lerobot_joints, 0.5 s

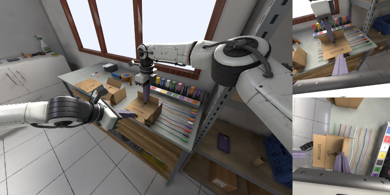R joints 108 1 -120 45 -57 83 -12, 599 -67 123, 1 -1 -100, 76 -65 1, 2. L joints 97 49 -103 126 -121 38 41, 476 20 132, 46 -61 -64, -80 -61 0, 0. Torso joints 317. Base. Head -7 38. Camera 155 -10 479, 78 -9 -61, -12 -99 0
{"right_j1.pos": 107.7, "right_j2.pos": 1.4, "right_j3.pos": -120.1, "right_j4.pos": 45.2, "right_j5.pos": -56.9, "right_j6.pos": 83.1, "right_j7.pos": -12.5, "right_grip.pos": 2, "left_j1.pos": 97.4, "left_j2.pos": 48.6, "left_j3.pos": -103.0, "left_j4.pos": 125.5, "left_j5.pos": -120.6, "left_j6.pos": 37.6, "left_j7.pos": 40.6, "left_grip.pos": 0, "t1.pos": 316.6, "forward.pos": 0.0, "left.pos": 0.0, "turn_left.pos": 0.0, "pan.pos": -6.9, "tilt.pos": 37.9}

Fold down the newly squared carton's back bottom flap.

{"right_j1.pos": 107.2, "right_j2.pos": 1.8, "right_j3.pos": -120.2, "right_j4.pos": 46.0, "right_j5.pos": -56.9, "right_j6.pos": 82.2, "right_j7.pos": -12.3, "right_grip.pos": 0, "left_j1.pos": 96.1, "left_j2.pos": 43.2, "left_j3.pos": -102.2, "left_j4.pos": 119.3, "left_j5.pos": -119.8, "left_j6.pos": 37.0, "left_j7.pos": 39.9, "left_grip.pos": 0, "t1.pos": 316.0, "forward.pos": 0.0, "left.pos": 0.0, "turn_left.pos": 0.0, "pan.pos": -6.9, "tilt.pos": 37.9}
